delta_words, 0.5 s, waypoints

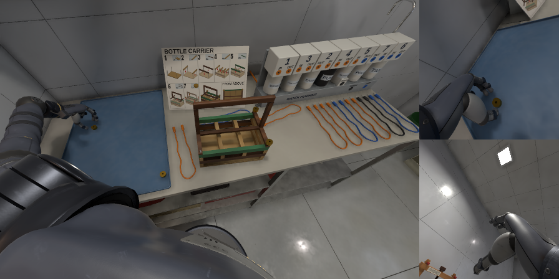R 137 -265 270, 23 2 97, -5 -100 3, 96, tips 15 -12 123, 21 106 124, 4 106 125, -13 107 122, -28 104 102. L -580 595 513, 0 100 -1, -32 0 -95, 40, tips 15 -19 124, 24 -74 126, 6 -74 125, -9 -40 66, -21 -39 60. Base. Head 25 55. Camera 642, 0 82 57, 100 0 0

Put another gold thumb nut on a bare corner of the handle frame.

R right 0i500500500r500500500 L right 1 down 28 tipaway 0 close 1t500500500i500500500m500500500r500500500l501500499 B500500500 E501499
